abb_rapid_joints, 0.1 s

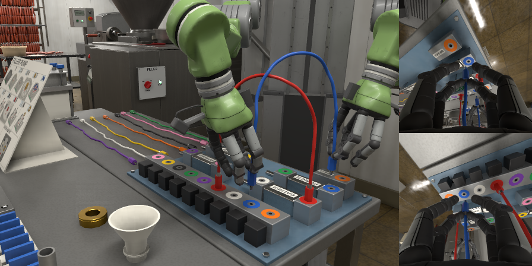R joints 0 23 41 32 147 134 -82, 576 -133 119, -18 28 -94, -82 -58 -1, 22, tips 18 -20 146, 18 19 146, -18 9 147, -18 -10 147. L joints -11 -16 36 96 149 130 -11, 446 54 118, 13 -31 -94, 94 34 2, 22, tips 18 19 147, 18 -19 146, -18 -8 146, -18 10 147. Torso joints 827. Base. Camera 1145 -71 355, -93 -23 -29, -24 97 0
T_ROB_R: MoveAbsJ [0.5,22.6,40.6,32.4,146.7,134.3,-82.5], vmax, fine, tool0;
T_ROB_R: g_MoveTo 22.3;
T_ROB_R: Set_thumb [18.4,-19.6,146.5];
T_ROB_R: Set_index [18.4,18.8,146.4];
T_ROB_R: Set_middle [-18.4,8.9,146.7];
T_ROB_R: Set_ring [-18.4,-9.8,146.8];
T_ROB_L: MoveAbsJ [-11.2,-15.8,35.7,95.9,149.4,130.5,-10.8], vmax, fine, tool0;
T_ROB_L: g_MoveTo 22.0;
T_ROB_L: Set_thumb [18.4,19.0,146.5];
T_ROB_L: Set_index [18.4,-19.0,146.4];
T_ROB_L: Set_middle [-18.4,-8.4,146.3];
T_ROB_L: Set_ring [-18.4,10.5,146.8];
Set_torso [827.0];
Set_base [0.0,0.0,0.0];

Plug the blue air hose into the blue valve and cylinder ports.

T_ROB_R: MoveAbsJ [0.5,22.7,38.3,33.4,148.7,131.4,-80.9], vmax, fine, tool0;
T_ROB_R: g_MoveTo 22.2;
T_ROB_R: Set_index [18.4,19.1,146.5];
T_ROB_R: Set_middle [-18.4,-45.0,92.8];
T_ROB_R: Set_ring [-18.4,44.3,93.7];
T_ROB_L: MoveAbsJ [-11.3,-15.8,33.8,96.0,151.3,127.1,-9.1], vmax, fine, tool0;
T_ROB_L: g_MoveTo 22.2;
T_ROB_L: Set_thumb [18.4,19.1,146.5];
T_ROB_L: Set_index [18.4,-19.1,146.4];
T_ROB_L: Set_middle [-18.4,43.5,94.3];
T_ROB_L: Set_ring [-18.4,-43.6,93.8];
